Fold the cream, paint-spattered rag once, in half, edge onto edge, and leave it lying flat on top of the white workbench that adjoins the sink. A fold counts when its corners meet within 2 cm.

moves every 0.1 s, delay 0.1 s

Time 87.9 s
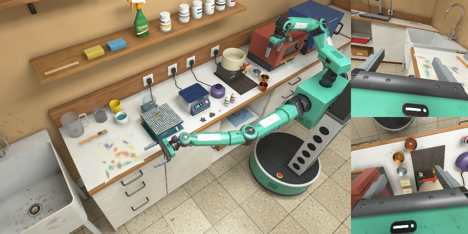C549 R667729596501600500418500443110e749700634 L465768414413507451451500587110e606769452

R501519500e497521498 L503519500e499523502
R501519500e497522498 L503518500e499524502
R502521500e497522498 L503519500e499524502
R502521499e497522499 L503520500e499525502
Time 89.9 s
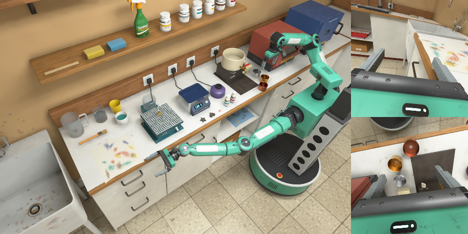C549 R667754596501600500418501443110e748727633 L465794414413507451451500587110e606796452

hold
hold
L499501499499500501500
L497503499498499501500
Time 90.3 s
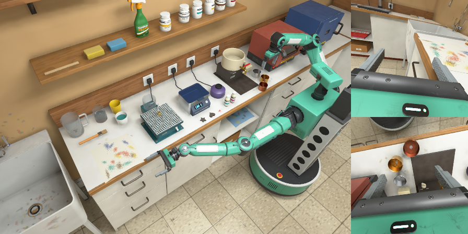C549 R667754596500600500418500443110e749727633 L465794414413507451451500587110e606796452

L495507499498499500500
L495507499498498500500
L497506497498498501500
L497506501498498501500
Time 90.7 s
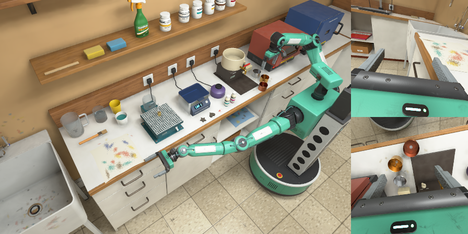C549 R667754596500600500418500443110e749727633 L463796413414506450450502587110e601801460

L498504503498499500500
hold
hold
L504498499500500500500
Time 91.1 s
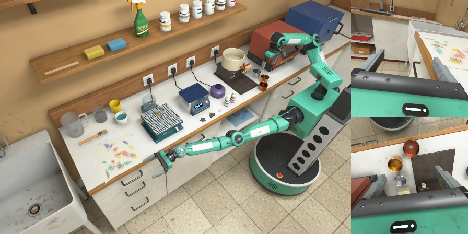C549 R667754596500600500418500443110e749727633 L460798414414504449449504586110e597799470

hold
hold
L502501501501501499500e497495507
L502503502501502498500e496491510
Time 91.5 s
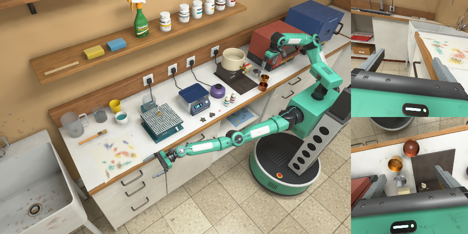C549 R667754596500600500418500443110e749727633 L461798414414504449449504586110e597799470

L502504502501501498500
L502505501
L503505498e504510493
L504505498499500499500e508518484
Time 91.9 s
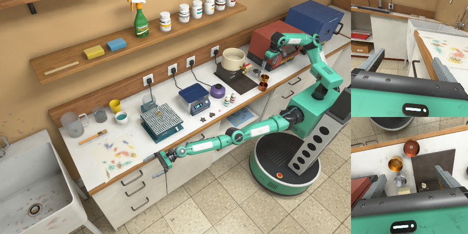C549 R668754596500600500418500443110e748727633 L461799414413506450450503587110e596797472

L505504501e510519479
L507502503e513512474
L507502506
L509501508
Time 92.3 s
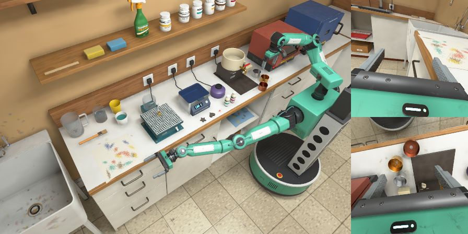C549 R667754596500600500418500443110e748727633 L462799414414505450450502586110e600803463

L509502510
R501499500 L510501511498502498500
L510502510
L509503506
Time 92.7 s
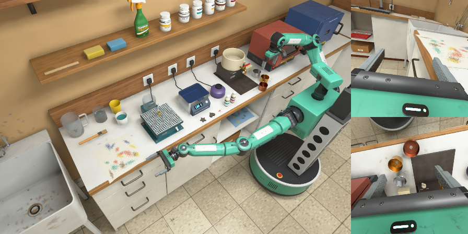C549 R667754596500600500418500443110e748727633 L465800417414505450450503587110e606797453

L505503503500500498500
hold
L501503502
hold
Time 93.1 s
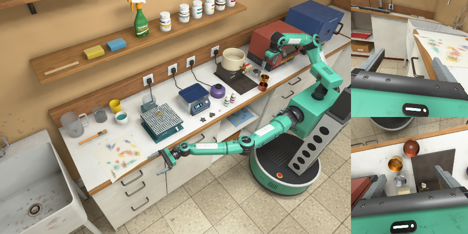C549 R667754596500600500418500443110e748727633 L467800418414506450450502587109e608792450

hold
L504502504
L508502507
L513502511
L517502513
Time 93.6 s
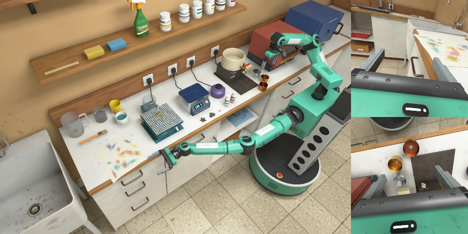C549 R667754596500600500418500443110e748727633 L468800419414506450450503587110e609789449

L519502513
L518502512499501498500
L514503509
L509503506
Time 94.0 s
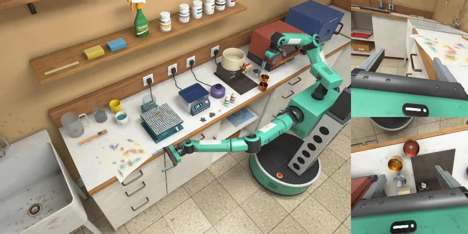C549 R667754596500600500418500443110e748727633 L475800424414506450450503587110e614778445

L505496503501501498500
L503487501504502498500
L502480497507503497500
L501478495509503497500
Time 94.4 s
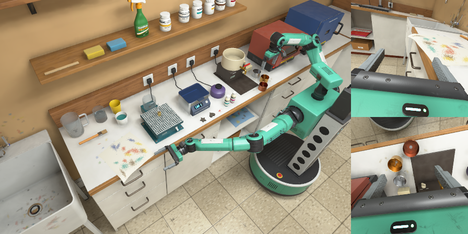C549 R667754596501600500418500443110e748727633 L477798425413508451451501587110e616774443

L500478494509504497500
L499481495509504496500
L500485496507503498500
hold
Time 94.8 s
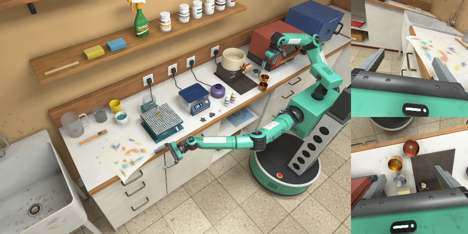C549 R667754596500600500418500443110e748727633 L476790423412519457455492589110e618769443

hold
hold
L502498500
hold
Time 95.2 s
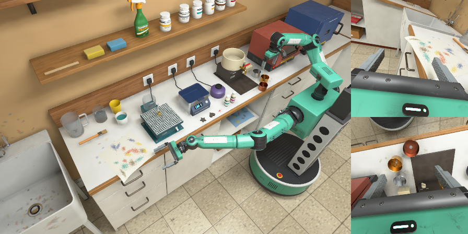C549 R667754596500600500418500443110e748727633 L476789423411520459456490589110e618768444

L501498499
hold
hold
hold
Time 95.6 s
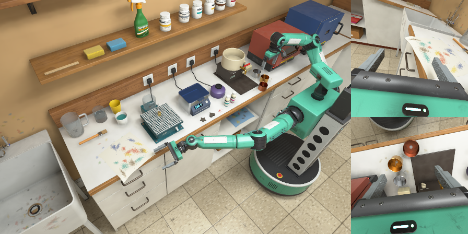C549 R667754596500600500418500443110e748727633 L476789422411520459456490589110e618768444

hold
L501498500
L500498499501500501500
L498499499503501503500e496501504
L496499498504501504500e494500507
L495498498505501505500e493499509
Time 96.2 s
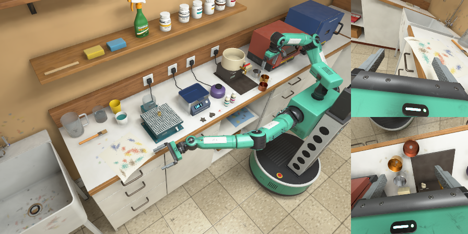C549 R667754596500600500418500443110e748727633 L475789422410519460457486589110e618768444

L494499498506502505500e492500510
L494499498507502506500e492499511
L493500500509503506500e491499513
L492500501510504505500e490500515
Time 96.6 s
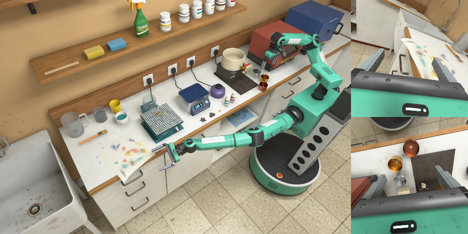C549 R667754596500600500418500443110e748727633 L471789421408516464461475589110e615767448

L492501502511505504500e489501516
L493503504511505503500e488501516
L493505506512505501500e488502518
L494506507513505499500
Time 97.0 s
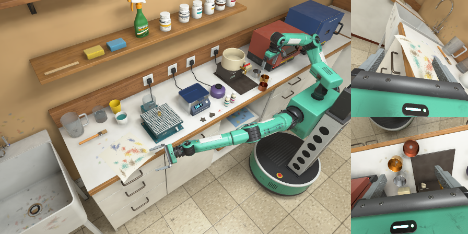C549 R667754596500600500418500443110e748727633 L467791422405516473469459586110e611766454

L495507508513504498500
L496509508513504497500e488508516
L498510508513503495500e489509515
L499512508512501494500e490509514
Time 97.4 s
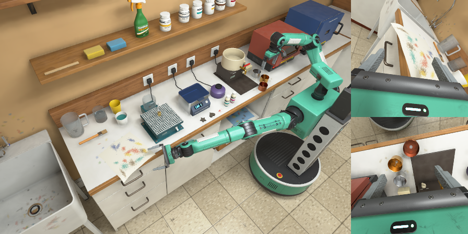C549 R667754596500600500418500443110e748727633 L465795425404524482472444578110e606767461

L500511508511500494500
L501512507510500493500
L502511506509499493500
L503509506508498494500
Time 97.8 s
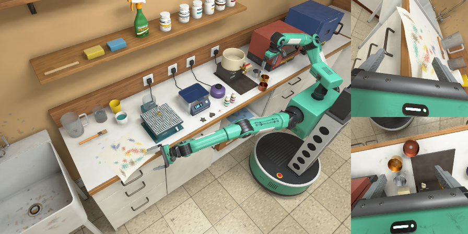C549 R667754596500600500418500443110e748727633 L464800428407535487466436569110e603770466

L504508505506498495500
L504506503504499496500e497507502
L503504502503499497500
hold
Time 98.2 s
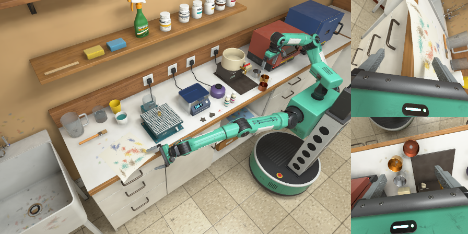C549 R667754596500600500418500443110e748727633 L464804430410542488460433563110e601772469

hold
hold
hold
hold
L503509501500500498500
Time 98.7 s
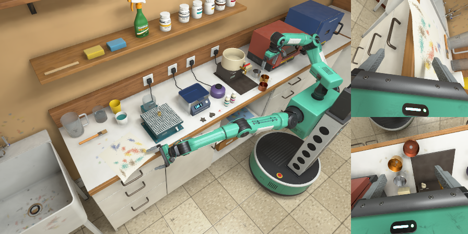C549 R667754596500600500418500443110e748727633 L464804430411543488459433562110e601773469

L504519502501500496500
L503520502
L503514500
L506507494500503502500
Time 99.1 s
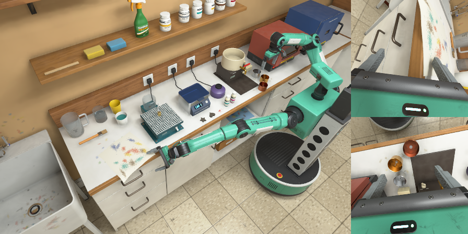C549 R667754596500600500418500443110e748727633 L464810430412546488457434561110e600775470

L508507486499506503500
L508507482499507504500
L508504485499507504500
L509491498
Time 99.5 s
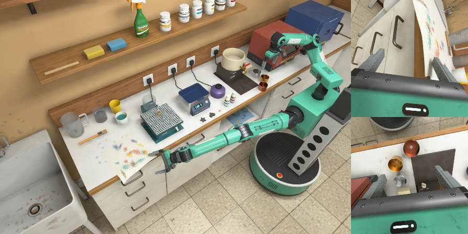C549 R667754596500600500418500443110e748727633 L466811426408540495466431564110e602777463

L509478512498502500475
L500478523
L490490526499500500460
L488499518500500499465
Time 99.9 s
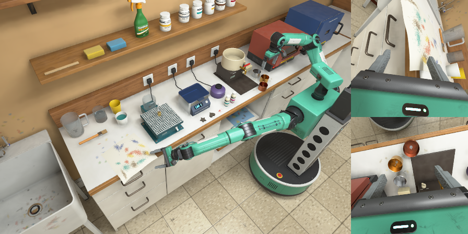C549 R668754596500600500418500443110e748727633 L466805432408539497469431566075e606770460

L495495506500500500460
R502499499 L503486496500500500470
L505484493500500500462
L503488495
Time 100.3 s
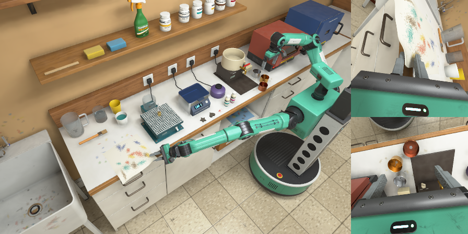C549 R667754596500600500418500443110e748727633 L464802432408539496468432566015e603772465

L503493498
hold
R501499498 L504501496
hold
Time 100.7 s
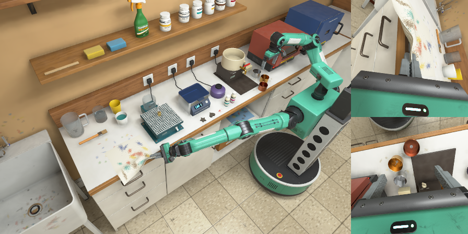C549 R667754597500600500418500443110e749727633 L464800432408539497469432566002e603772465

R501499499 L503500498
hold
hold
hold
hold
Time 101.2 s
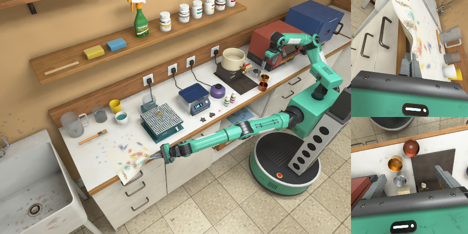C549 R667754596500600500418500443110e748727633 L464799432408539497469431566002e603772465

R501498499 L503499499
R501495499e498496499 L503496500e499499500
R502491499e498492499 L503492500e499494500
R502487500e498488500 L503487500e499490500
R502484500e498485500 L503482500e499487501
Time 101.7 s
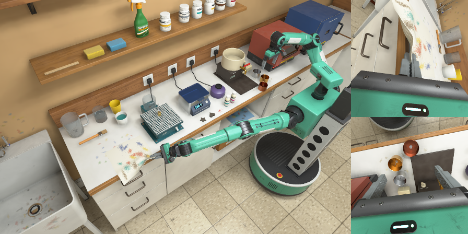C549 R667752596500600500418500443110e748725633 L464799431408539497468432566002e603771464

R502481500e497482499 L503479500e499484501
R502479500e497481499 L503477500e499483501
R502476500e497480498 L503474500e499482501
R501474500e497479497 L503473500e498482502
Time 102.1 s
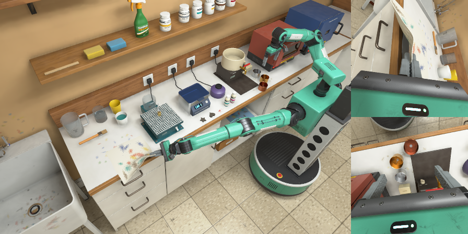C549 R667745596500600500418500443110e748718633 L464791431408539497468432566002e603763464

R501476500e497479497 L503474500e498482502
R501479499e497480498 L503478500e498483501
R502480499e497481499 L503479500e499484501
R502481499e497481500 L503480500e499484501
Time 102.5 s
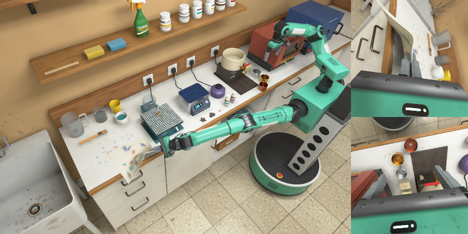C549 R667735596500600500418500443110e748709632 L464781431408539497468432566002e603754465

R502480500e497481500 L503479500e498484501
R502479500e497480499 L503478501e498483501
R502479500e497480499 L503478501e499483501
R501480500e497481499 L503479500e499484501
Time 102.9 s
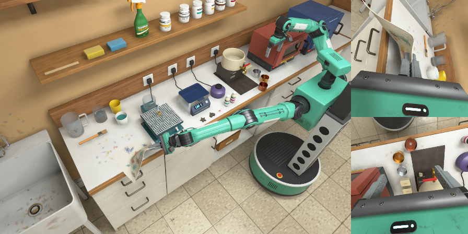C549 R667726596500600500418500443110e748701632 L464772431408539497468432566002e603746465

R501479500e497480498 L503478500e498484501
R502479500e497480498 L503478500e498484501
R502481499e497481500 L503480500e499484501
R502479499e497481499 L503478500e499483501
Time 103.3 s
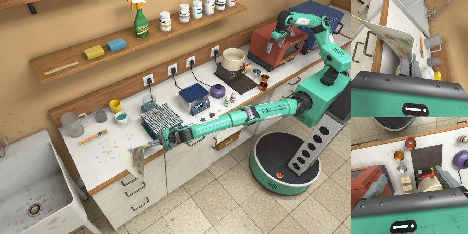C549 R667718596501600500418500443110e748692632 L464764431408539497468432566002e603738465

R502478500e497480499 L503477501e499482501
R502478500e497480499 L503477501e499482501
R502479500e497480499 L503478500e499482501
R502479499e497479499 L503478500e498482501
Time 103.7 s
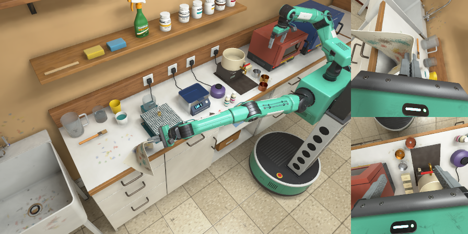C549 R667709596500600500418500443110e748683632 L464755431408539497468432566002e603729465

R502478499e497479498 L503477500e499481501
R502477500e497479498 L504476500e499481501
R502478500e497480498 L504477500e499482501
R502479500e496481498 L503478501e498483501
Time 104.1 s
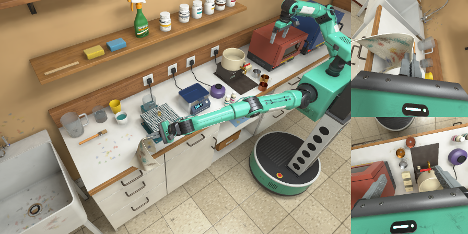C549 R667700596500600500418500443110e749674632 L464746431408539497468432566002e603720465

R501479500e496481499 L503478501e498483501
R501479500e496480499 L503478500e498483501
R502478499e497479498 L504477500e498482501
R503478499e497480498 L504477500e498483501
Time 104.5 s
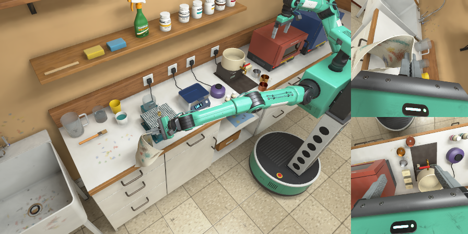C549 R667692596500600500418500443110e748666632 L464738431408539497468432566002e603711465

R502479500e497481499 L504478501e498484501
R502480500e497481499 L503479501e498484501
R502480500e497480499 L503478500e498483501
R502479499e497479499 L504477500e498482501
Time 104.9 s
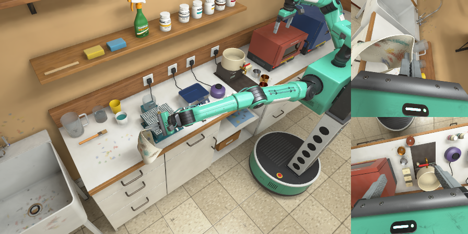C549 R667683596500600500418500443110e748657632 L464729431408539497468432566002e603703465

R502478499e496480498 L504477500e498482501
R502478500e496480498 L504478500e498483501
R502479500e497480499 L503479500e498484501
R502478500e497479499 L503477501e498482501
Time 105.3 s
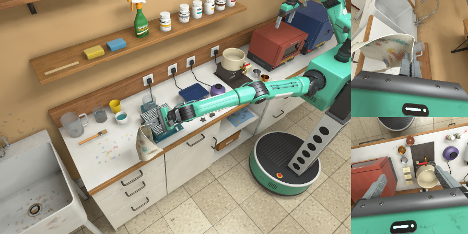C549 R667674596500600500418500443110e748648632 L464720431408539497468432566002e603694465

R502477500e496479498 L504475501e498481502
R502478500e496480498 L504476500e499482502
R502479499e496480498 L504478500e498483501
R502479499e496480499 L504478500e498483501
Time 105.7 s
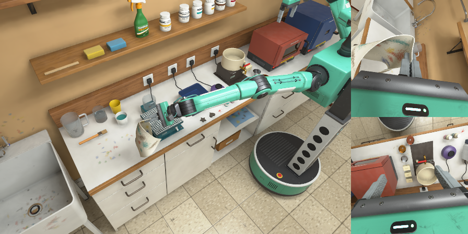C549 R667665597500600500418500443110e749640632 L464711431408539497468432566002e603685465

R502479499e497480499 L504479500e498483501
R502482500e497481500 L504481501e498484500
R502485500e497482501 L504484501e499485500
R502489500e497487500 L504487500e498490500
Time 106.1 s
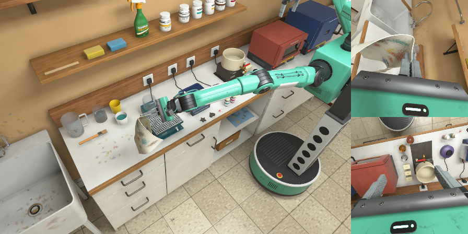C549 R667657596500600500418500443110e749631632 L464703431408539497468432566002e603676464

R502492500e497492499 L504491500e498496501
Re497497498 Le498501502
hold
hold
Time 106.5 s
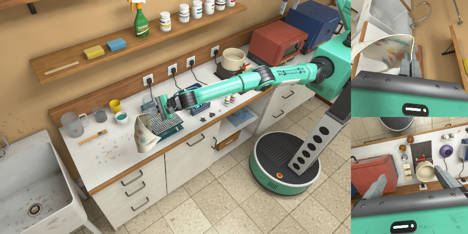C549 R667654596500600500418500443110e749627633 L464700431408539497468432566002e603672464

R503498499
hold
L504497500
hold
